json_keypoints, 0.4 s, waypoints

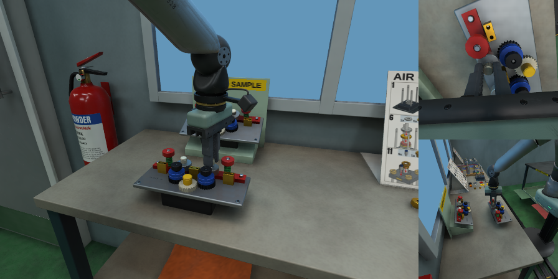R 543 6 96, 0 1 -100, -97 26 0, 15. Base. Camera 92 -137 345, 87 29 -39, 31 -95 -1
{"arm": {"points": [542.5, 5.2, 215.6, 559.7, 1.5, 95.6, 525.9, 10.6, 95.6]}, "base": [0.0, 0.0, 0.000]}

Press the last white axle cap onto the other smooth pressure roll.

{"arm": {"points": [542.2, 4.9, 204.8, 554.9, 2.5, 84.8, 530.4, 9.1, 84.8]}, "base": [0.0, -0.1, 0.000]}
